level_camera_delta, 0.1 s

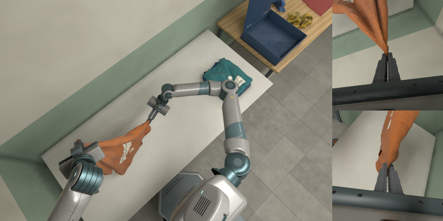R -116 1263 395, -47 77 -44, -83 -21 52, 5. L -331 774 152, -45 74 50, -82 -12 -56, 4. Base. Camera 2425, -1 94 35, 100 1 0

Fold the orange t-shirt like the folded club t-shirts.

R527461526511506499502 L488499498504493497497 B500500500
